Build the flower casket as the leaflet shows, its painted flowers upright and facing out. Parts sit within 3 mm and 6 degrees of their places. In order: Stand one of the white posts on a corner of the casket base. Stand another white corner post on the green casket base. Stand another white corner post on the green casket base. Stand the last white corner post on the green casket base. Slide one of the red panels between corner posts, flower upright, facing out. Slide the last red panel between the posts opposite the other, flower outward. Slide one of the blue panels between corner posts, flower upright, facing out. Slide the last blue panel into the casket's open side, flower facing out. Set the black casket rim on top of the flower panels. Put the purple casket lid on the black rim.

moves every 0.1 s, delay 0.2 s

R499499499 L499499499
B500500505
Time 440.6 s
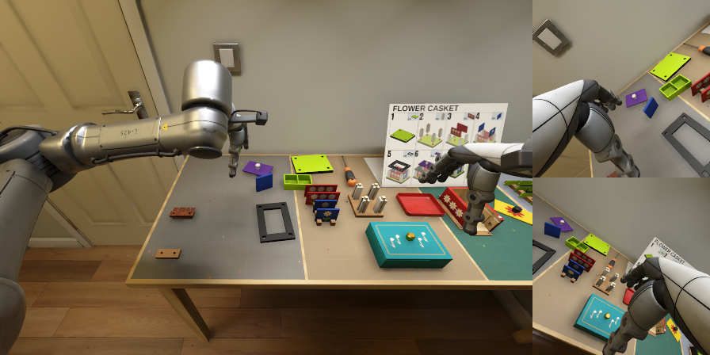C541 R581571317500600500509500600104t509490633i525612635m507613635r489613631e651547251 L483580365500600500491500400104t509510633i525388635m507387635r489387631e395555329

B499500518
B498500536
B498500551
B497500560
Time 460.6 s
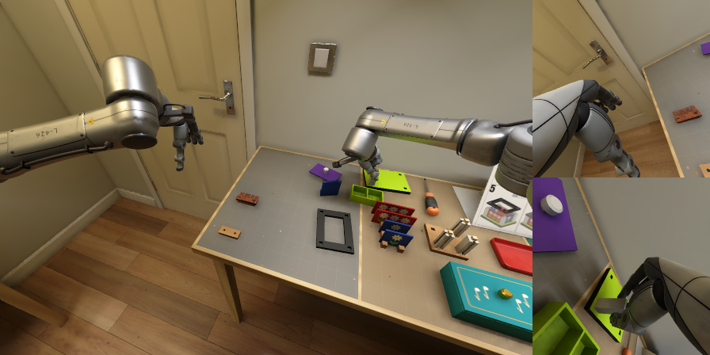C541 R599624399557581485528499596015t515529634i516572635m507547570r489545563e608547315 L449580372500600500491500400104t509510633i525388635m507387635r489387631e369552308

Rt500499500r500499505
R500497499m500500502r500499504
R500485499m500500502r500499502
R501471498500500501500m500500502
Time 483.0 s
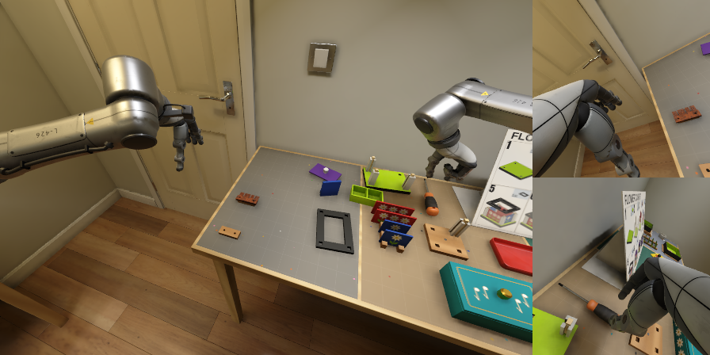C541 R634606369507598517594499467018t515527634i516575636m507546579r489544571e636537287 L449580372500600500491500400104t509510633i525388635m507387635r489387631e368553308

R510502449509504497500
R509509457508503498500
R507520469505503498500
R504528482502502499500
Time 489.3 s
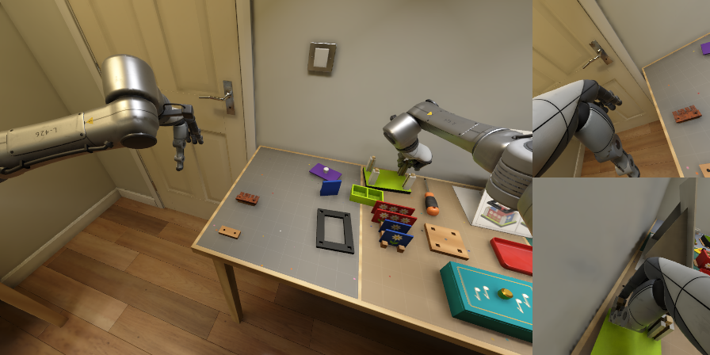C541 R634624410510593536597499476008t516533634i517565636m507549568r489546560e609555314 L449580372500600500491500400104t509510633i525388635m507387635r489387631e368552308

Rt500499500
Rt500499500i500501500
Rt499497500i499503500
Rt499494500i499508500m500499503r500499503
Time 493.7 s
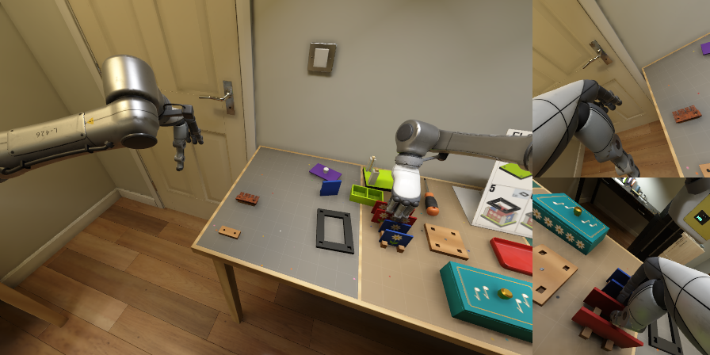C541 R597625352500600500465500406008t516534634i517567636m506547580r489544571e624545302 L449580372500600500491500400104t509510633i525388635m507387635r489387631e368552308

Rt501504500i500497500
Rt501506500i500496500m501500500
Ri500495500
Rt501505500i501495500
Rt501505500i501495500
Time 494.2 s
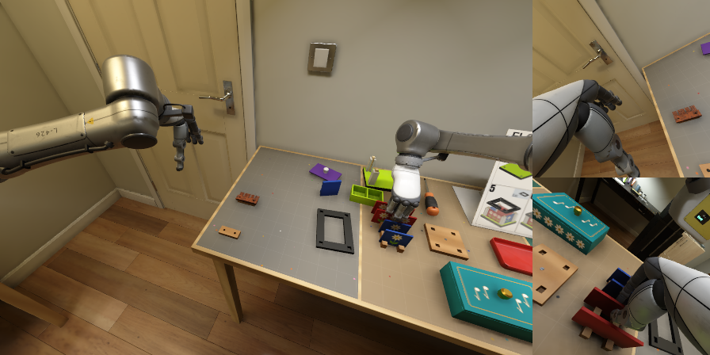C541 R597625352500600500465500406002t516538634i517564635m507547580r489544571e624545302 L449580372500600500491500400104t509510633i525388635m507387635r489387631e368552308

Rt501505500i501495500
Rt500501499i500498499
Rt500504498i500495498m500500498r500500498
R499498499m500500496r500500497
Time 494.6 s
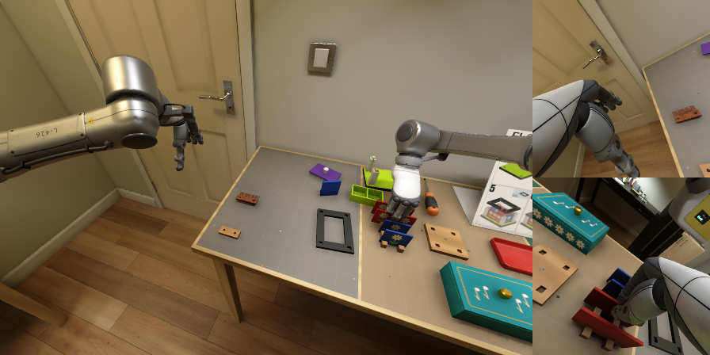C541 R597625352500600500465500406000t517541635i518560636m507547580r489544571e624545302 L449580372500600500491500400104t509510633i525388635m507387635r489387631e369552308

R499496499t501506499i501495499r500500497
R500489499m500500497r500500497
R500477499
R500464499m500500498r500501498
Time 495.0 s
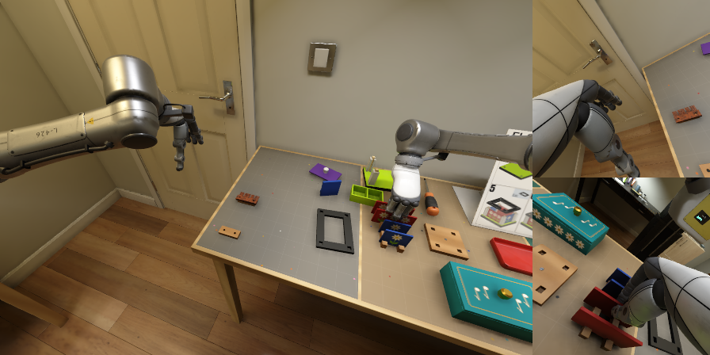C541 R597624352500600500465500406000t517542634i518559636m507548577r489544568e624544302 L449580372500600500491500400104t509510633i525388635m507387635r489387631e368552308

R499454498500499500500
R501455503500492500500
R504467512499480500500e480482515
R506482520499470500500e468481525
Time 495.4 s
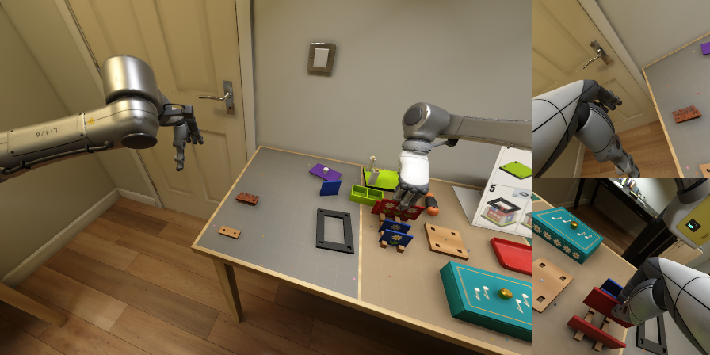C541 R597608352500600500467500406000t517542635i518559636m507548574r489545566e624536300 L449580372500600500491500400104t509510633i525388635m507387635r489387631e368552308

R507492525499465500500e462481527
R507497525499462499500e464488524
R508498525500461498500e470494519
R509499525500461498500e475496515
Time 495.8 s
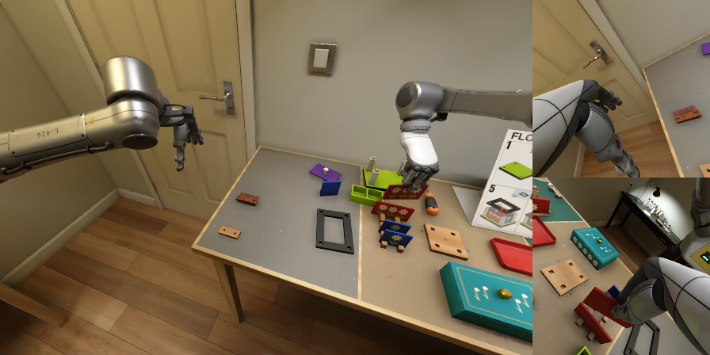C541 R600601361499600499511499401000t517542635i518559636m507548574r489545566e612528310 L449581372500600500491500400104t509510633i525388635m507387635r489387631e369553308

R509500524500461499500e480494511
R508500525500461499500
R508500525500461498500
R508500525501461498500
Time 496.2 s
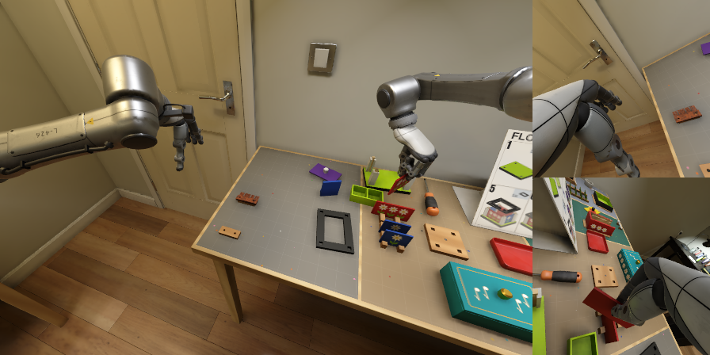C541 R605601374501600498569498427000t517542635i518559636m507548574r489545566e605525314 L449580372500600500491500400104t509510633i525388635m507387635r489387631e369552308

R509500525501461499500
R509499524500461499500
R508499525501460499500
R509500525501460499500
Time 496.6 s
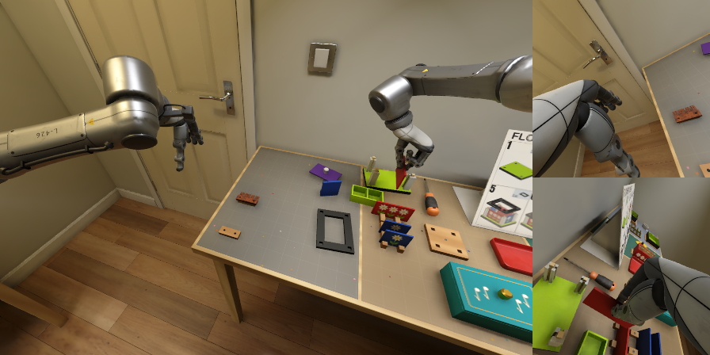C541 R608601383502600499595497469000t517542635i518559636m507548574r489545566e605521312 L450580372500600500491500400104t509510633i525388635m507387635r489387631e369552308

R509500525501461499500
R509500524502461499500
R509500524502461499500
R509500524502461499500
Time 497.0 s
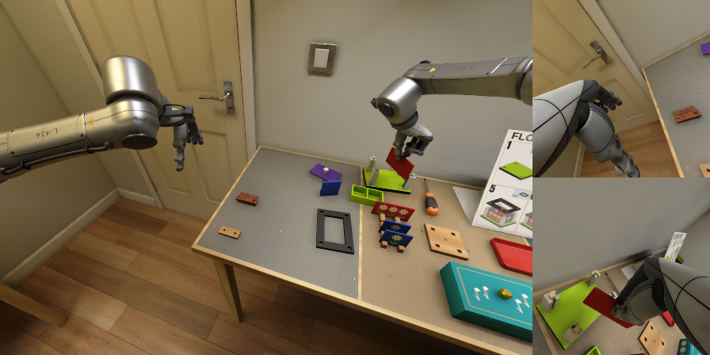C541 R612601396504600501594496533000t517542635i518559636m507548574r489545566e611520308 L449580372500600500491500400104t509510633i525388635m507387635r489387631e369552308

R509500524502461500500
R509500524502461500500
R509501524502461500500
R509504521502467500500
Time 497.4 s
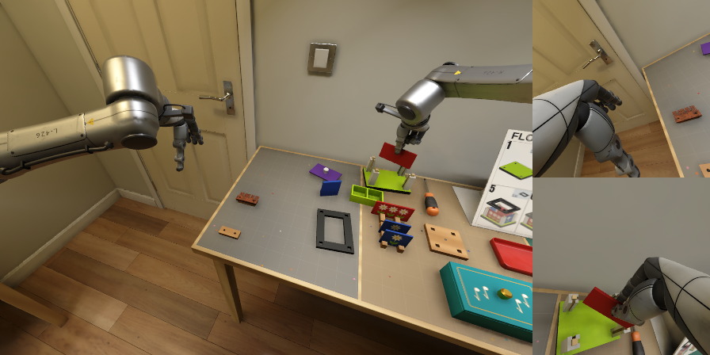C541 R616601406503600503566495575000t517542635i518560636m507548574r489545566e619524303 L449580372500600500491500400104t509510633i525388635m507387635r489387631e369553308

R507509515502477500500
R504510508502487500500
R501506502502494500500
hold
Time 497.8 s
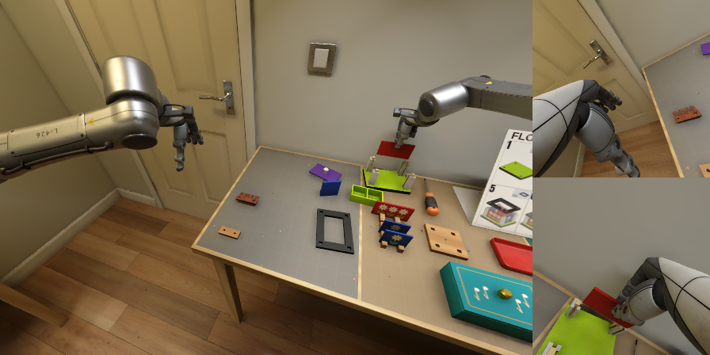C541 R619604414502600505529494596000t517542635i518559636m507548574r489545566e622535302 L449580372500600500491500400104t509510633i525388635m507387635r489387631e368553308

hold
hold
Rt500504498m500500499
hold
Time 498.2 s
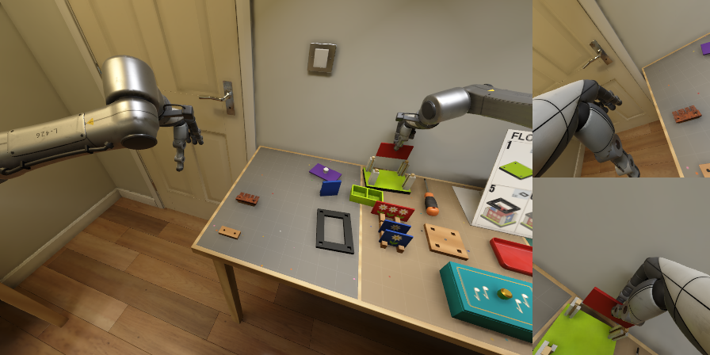C541 R619604414502600506527493596000t517542635i518559636m507548574r489545566e623536302 L449580372500600500491500400104t509510633i525388635m507387635r489387631e368553308

R499500499
hold
hold
hold
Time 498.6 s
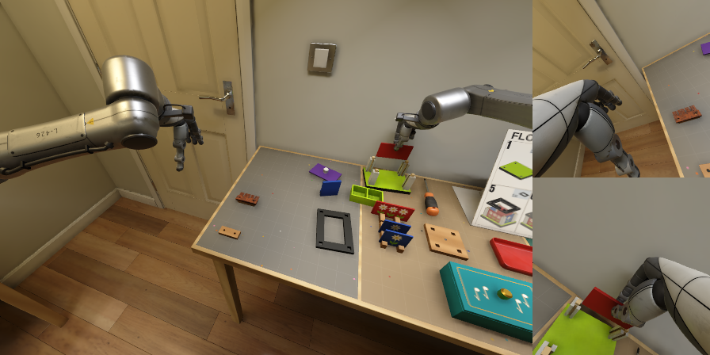C541 R619605414502600507527493596000t517541634i518559636m507548574r489545566e623536302 L449580372500600500491500400104t509510633i525388635m507387635r489387631e368552308

R500499499502500500500
R499501499503500499500
R500505499
R500507499
R499508499
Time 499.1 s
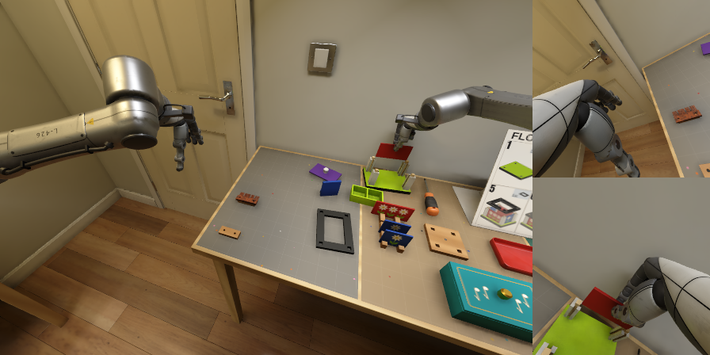C541 R619605415503600509527491596000t517541634i518559636m507548574r489545566e623536302 L449580372500600500491500400104t509510633i525388635m507387635r489387631e368552308

R499507499
hold
R500501498
hold
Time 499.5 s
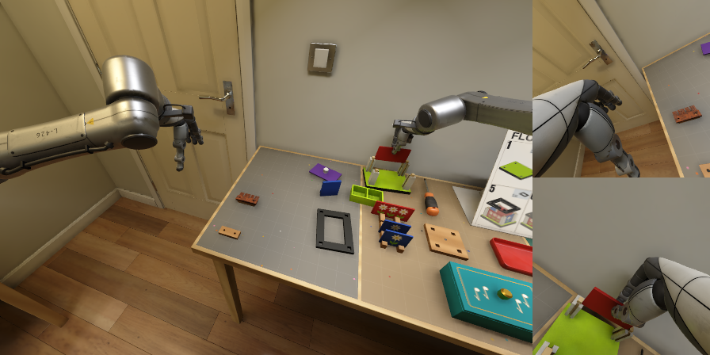C541 R619609415503600509527491596000t517541634i518559636m507548574r489545566e623538302 L449580372500600500491500400104t509510633i525388635m507387635r489387631e368552308

hold
R499506499
R499514499
R499520499
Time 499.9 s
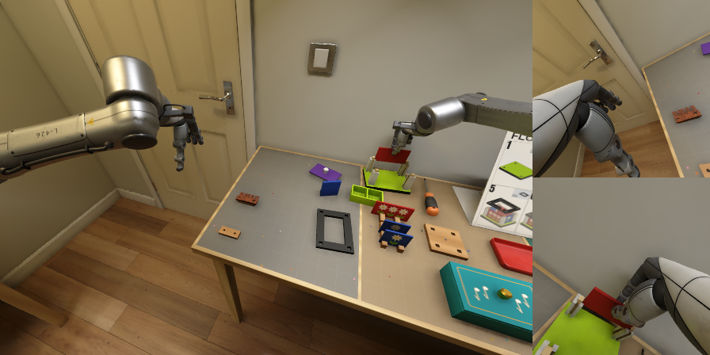C541 R619610415503600509527491596000t517541634i518559636m507548574r489545566e623538303 L449580372500600500491500400104t509510633i525388635m507387635r489387631e368553308

R499522499
R500522498
R499519498501499500500
R499510499
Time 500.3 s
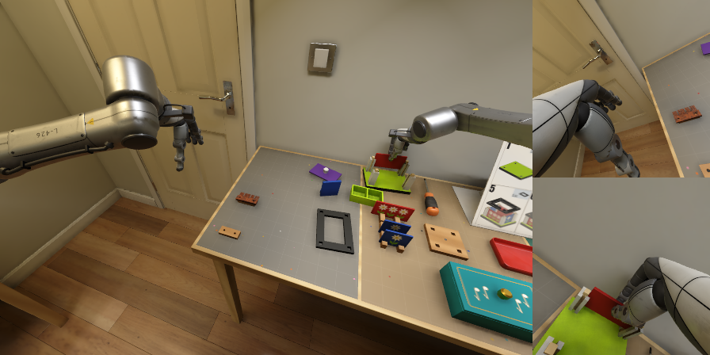C541 R619619415503600509527491596000t517541634i518559636m507548574r489545566e622544304 L449580372500600500491500400104t509510633i525388635m507387635r489387631e368553308

hold
hold
hold
hold
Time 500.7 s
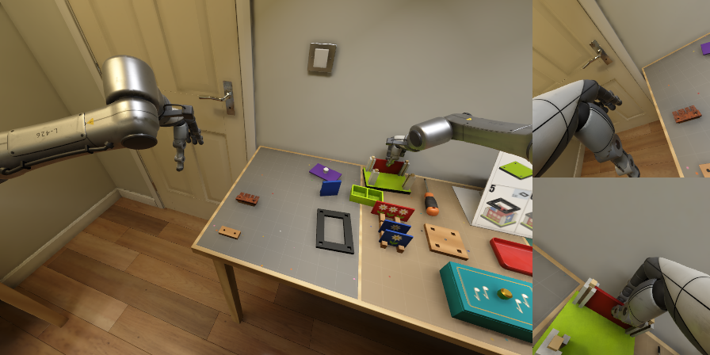C541 R619623415502600510526490596000t517542634i518559636m507548574r489545566e622545304 L449580372500600500491500400104t509510633i525388635m507387635r489387631e368553308

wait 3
Rt500502500i500497499
Rt500501500i500499500
Rt500499500i500501500
Ri500501500
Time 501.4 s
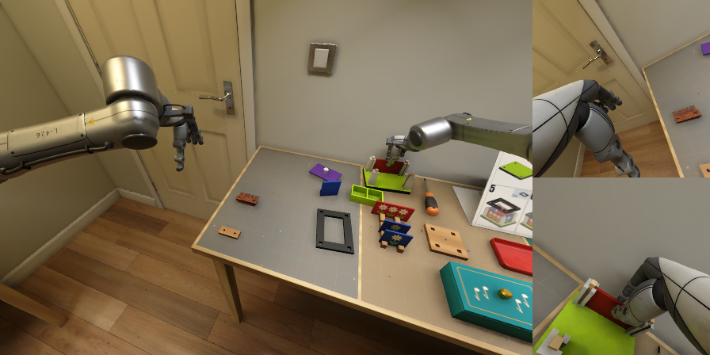C541 R619623415502600510526490596000t517541634i517560636m507548574r489545566e622545304 L449580372500600500491500400104t509510633i525388635m507387635r489387631e368552308

Rt500499500i500501500
Rt500499500i500502500
Rt499495500i499505500
Rt499494500i499507500m500500502r500499503
Rr500499504
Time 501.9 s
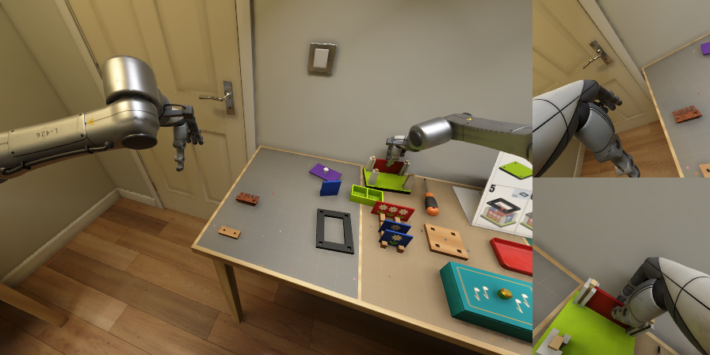C541 R619623415502600510526490596000t517539634i517562636m507548574r489545566e622545304 L449580372500600500491500400104t509510633i525388635m507387635r489387631e368552308

Rm500500502r500499504
Ri500501500m499500502
Rm499500502r500500502
R500491498m500500502
R500477498m500500502
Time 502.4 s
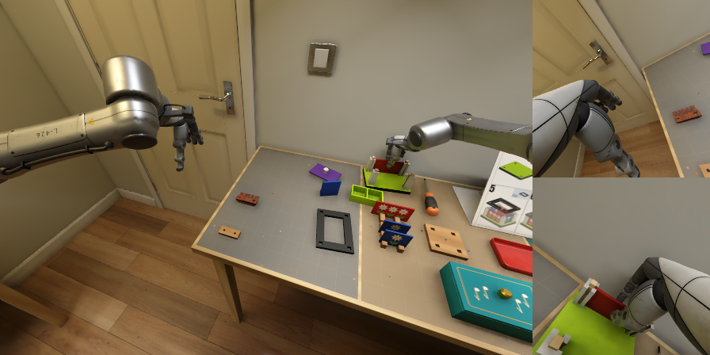C541 R619623415502600510526490596008t516534634i517567636m507548577r489543570e622545304 L449580372500600500491500400104t509510633i525388635m507387635r489387631e368552308

R497465493499501500500m500500502
R493458483
R490464471499501500500m500500501
R486481457498502501500e514469478
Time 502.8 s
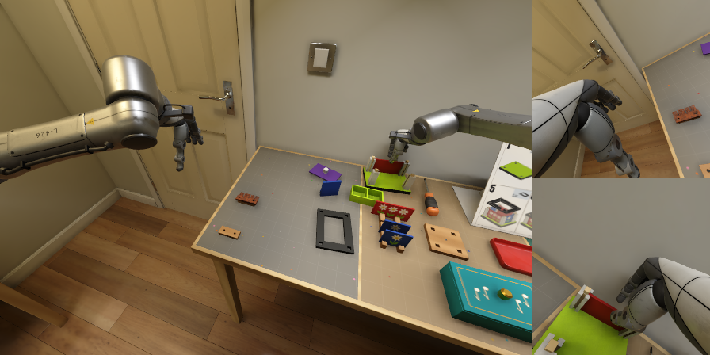C541 R618610412503600509527490596008t516534634i517568636m507547579r489544571e624536300 L449580372500600500491500400104t509510633i525388635m507387635r489387631e368552308

R484494449496502501500
R483499446496502501500
R482500446496502501500
R482500446496502501500
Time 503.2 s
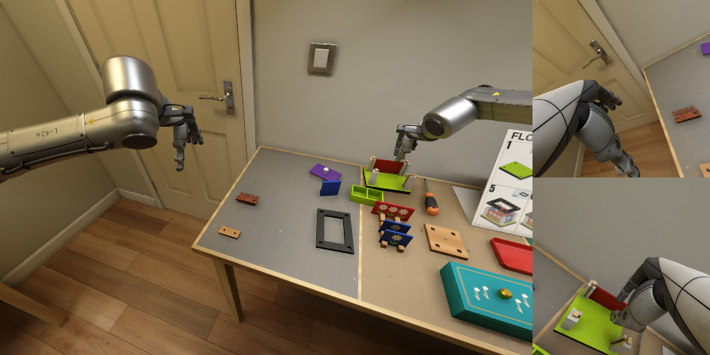C541 R612605395502600507530493595008t516534634i517568636m507547580r489544571e632524288 L449580372500600500491500400104t509510633i525388635m507387635r489387631e368552308

R482501447496502501500
R482502447496502501500
R485509454496502501500e506495486
R489520467
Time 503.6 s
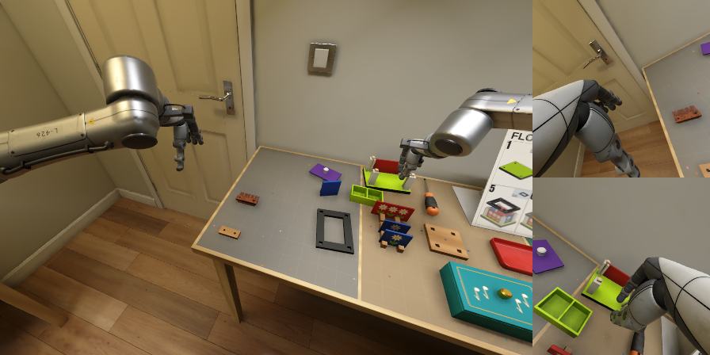C541 R603606370501600503533497594008t516534634i517568636m507547580r489544571e637520277 L449580372500600500491500400104t509510633i525388635m507387635r489387631e368553308

R493528481
R497531491498500500500
R499529497
R499526498
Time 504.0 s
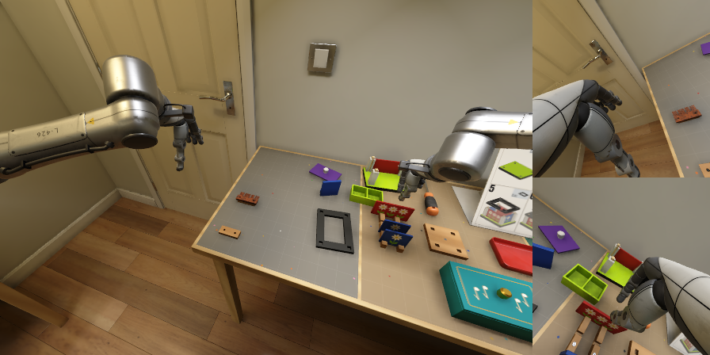C541 R600615361500600501534499594008t516534634i517568636m507547580r489544571e638522277 L449580372500600500491500400104t509510633i525388635m507387635r489387631e369553309

R500518498
hold
hold
hold
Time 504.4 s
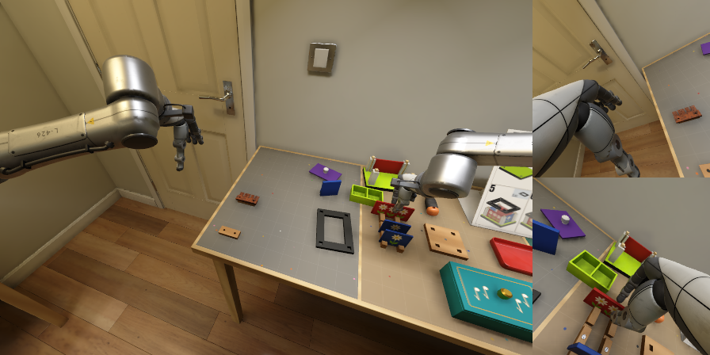C541 R600625360500600499534500594008t516534634i517568636m507547580r489544571e638525280 L449580372500600500491500400104t509510633i525388635m507387635r489387631e368552308

R499499499
Rt500502500i500496500
Rt501505500i501493500
R500499499t501505500i501493499
Rt501505500i501492499
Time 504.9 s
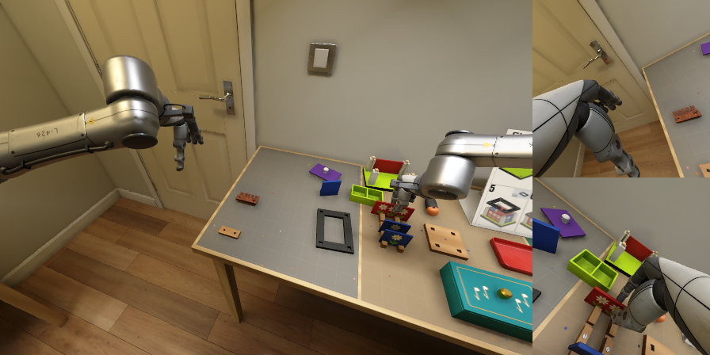C541 R600625360500600500534500594004t516536634i517564636m507547580r489544571e638525280 L449580372500600500491500400104t509510633i525388635m507387635r489387631e369553308

Rt501504500
Rt501504500i500495500
Rt500503499i500497499r500500499
Rt500504498i500496498m500500497r500500497
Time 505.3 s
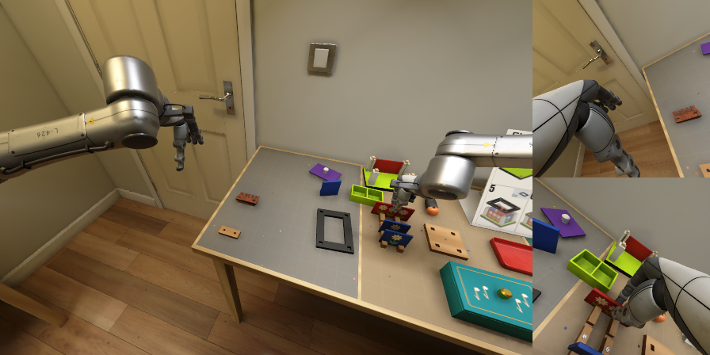C541 R600624360500600500534500594000t517540635i518559636m507547580r489544571e638525280 L449580372500600500491500400104t509510633i525388635m507387635r489387631e369553308

Rt501507498i501493498
R500498499t501508498i501496498m500500497r500500497
R500493499m500500497r500501497
R499483499
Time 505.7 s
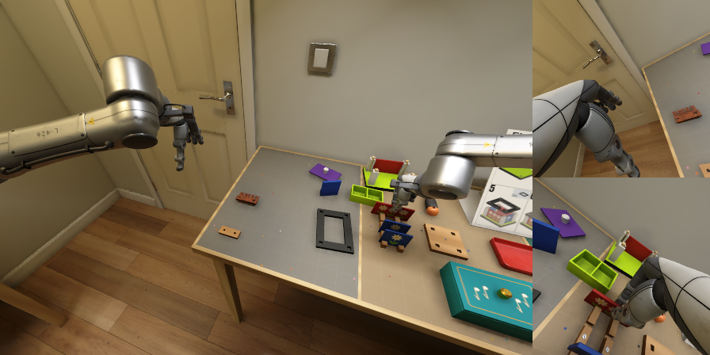C541 R600624360500600500534500594000t517539635i518556636m507548577r489544568e638525280 L449580372500600500491500400104t509510633i525388635m507387635r489387631e368553308

R499471499
R500458499e500482489
R501452503e500480488
R506461517501499500500
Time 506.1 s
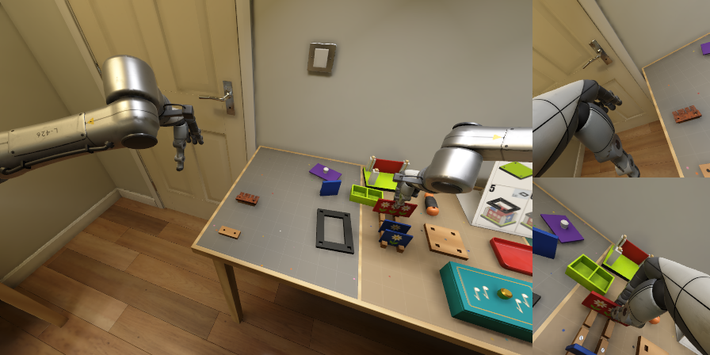C541 R600615360500600500534500594000t517539635i518555636m507548575r489545566e638520275 L449580372500600500491500400104t509510633i525388635m507387635r489387631e368552308

R513475533502498500500
R517489544502497499500
R520497548502496499500
R520499547503496499500
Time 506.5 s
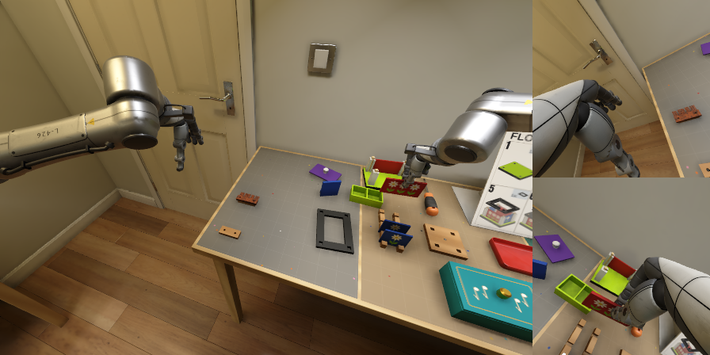C541 R604601371500600502532498595000t517539635i518555636m507548574r489545566e637518278 L449580372500600500491500400104t509510633i525388635m507387635r489387631e369553309

R518500544504497499500
R514505534503497499500e489515523
R509510523502498500500e491512517
R505507511
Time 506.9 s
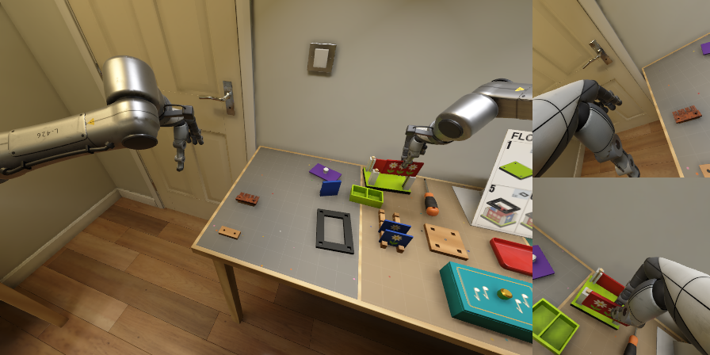C541 R612601390501600504527496596000t517539635i518555636m507548574r489545566e632524287 L449580372500600500491500400104t509510633i525388635m507387635r489387631e368553308

R502503502
hold
R499499498
R499499500
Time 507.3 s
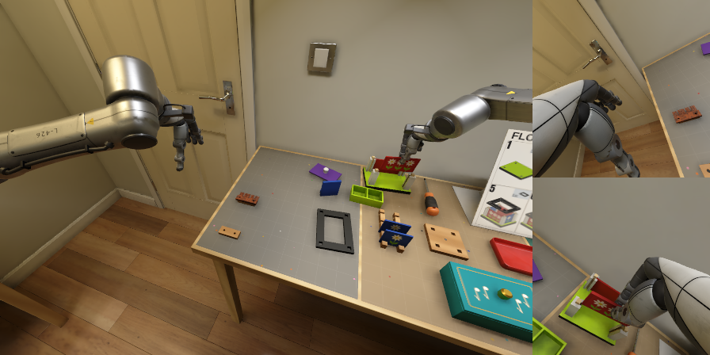C541 R614604395501600505526495596000t517539635i518555636m507548574r489545566e631525289 L449580372500600500491500400104t509510633i525388635m507387635r489387631e368552308

R500499503495504501500
R500499505491507502500
R499499503493505501500
R499500500
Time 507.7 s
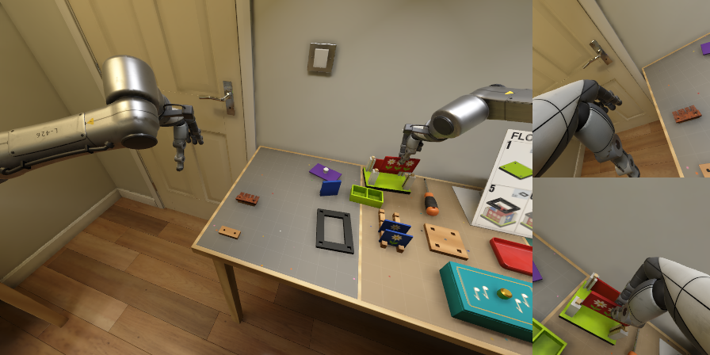C541 R614604396500600499531502595000t517539635i518555636m507548574r489545566e629526292 L449580372500600500491500400104t509510633i525388635m507387635r489387631e368553308

hold
hold
hold
hold
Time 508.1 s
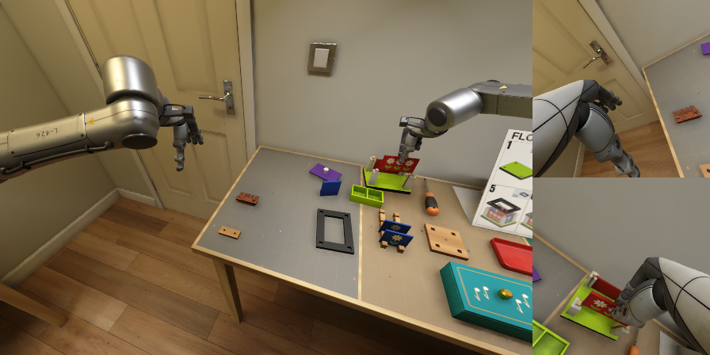C541 R614604396500600496532504595000t517539635i518555636m507548574r489545566e628526293 L449580372500600500491500400104t509510633i525388635m507387635r489387631e368552308

R500500499
R500501499
R500504499
R500507499t502509498i500498499m500500499r500500499
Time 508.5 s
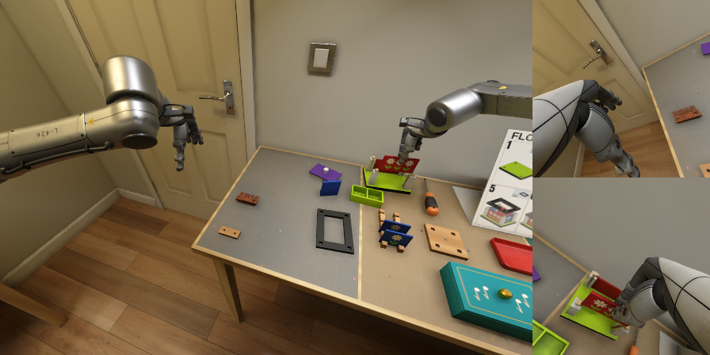C541 R614605396500600496532504595000t517539635i518555636m507548574r489545566e628526293 L449580372500600500491500400104t509510633i525388635m507387635r489387631e368552308

R500508499
R499507499
R499504499
hold
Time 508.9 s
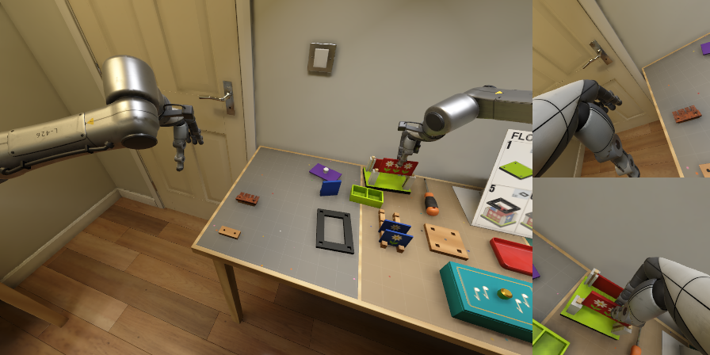C541 R615608396500600496532504595000t517539635i518556636m507548574r489545565e628528294 L449580372500600500491500400104t509510633i525388635m507387635r489387631e368552308

hold
hold
R499506499
R499514499500501501500
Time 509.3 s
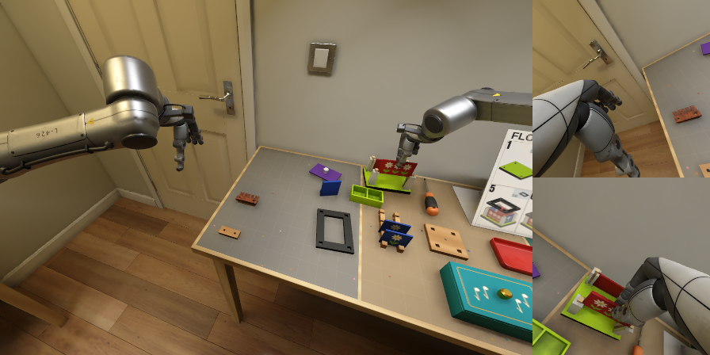C541 R615609396500600496532504595000t517539635i518556636m507548574r489545565e628528294 L449580372500600500491500400104t509510633i525388635m507387635r489387631e368552308

R500521498
R500523498
R500522499
R500518499
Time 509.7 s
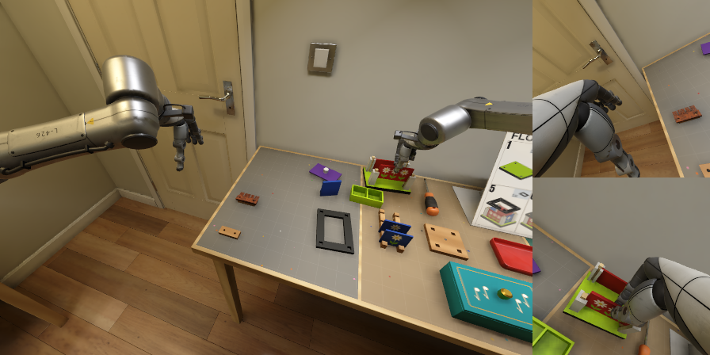C541 R614617396499600496533504594000t517539635i518556636m507548574r489545565e628532296 L449580372500600500491500400104t509510633i525388635m507387635r489387631e368552308

R499510499
hold
hold
hold
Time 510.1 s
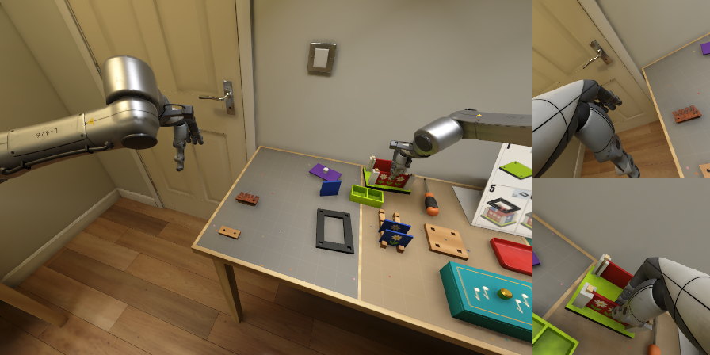C541 R614622396499600496533504594000t517539635i518556636m507548574r489545565e627535297 L449580372500600500491500400104t509510633i525388635m507387635r489387631e368552308

Rt501507498
Rt500502499i500499500
Rt500499500i500501500
hold
Ri500501500
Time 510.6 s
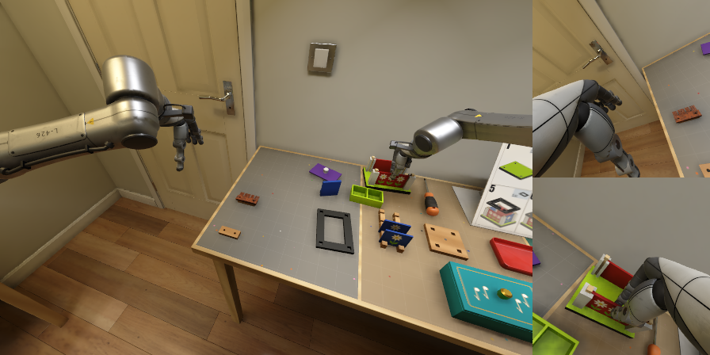C541 R614622396499600496533504594000t516538635i518556636m507548574r489545565e627535297 L449580372500600500491500400104t509510633i525388635m507387635r489387631e368553308

Rt500500499i499503501
Rt500498500i499506502
Rt499495499i498511501m500500502r500500502
Rt499493499i498513499m500500504r500499504
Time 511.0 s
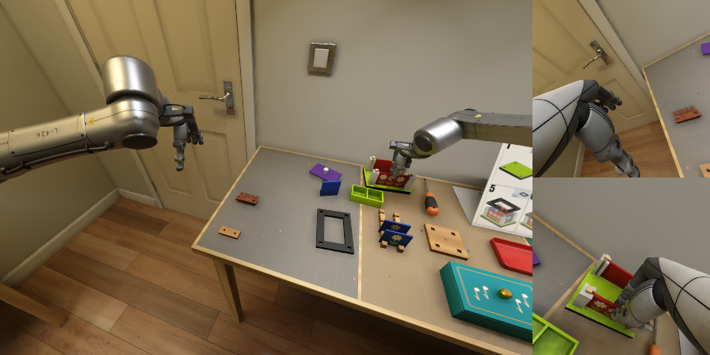C541 R614622396499600496533504594000t516536635i518556636m507548574r489545565e627535297 L449580372500600500491500400104t509510633i525388635m507387635r489387631e368553308

Rt499496499i499510499m500500505r500499505
Rt500499500m500500502
Rt500502500i500501500m500500502r500500502
R500496499t501503500
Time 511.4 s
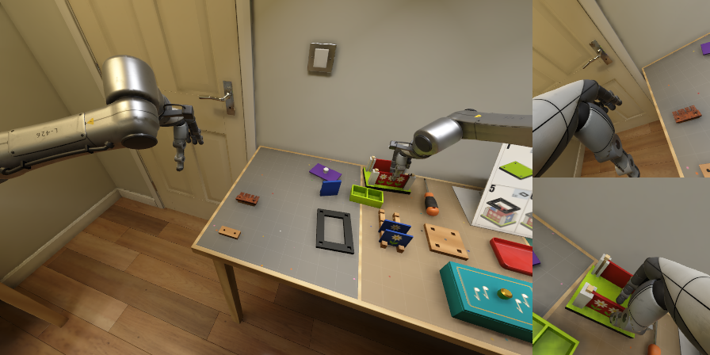C541 R614622396499600496533504594011t515530634i517567636m507548578r489543570e627535297 L449580372500600500491500400104t509510633i525388635m507387635r489387631e368552308

R500485499t501503500i500499500
R499471497m500500501
R495462487501500501500
R491461476501500502500e510475480
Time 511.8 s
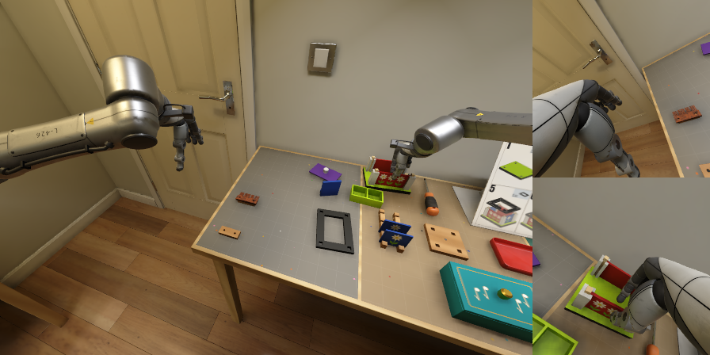C541 R615618396499600496533504594008t516533634i517567636m507547579r489544571e628532295 L449580372500600500491500400104t509510633i525388635m507387635r489387631e368552308

R487474463502500504500e514477473
R484489453502500505500
R483498448502500506500
R482500448502501506500
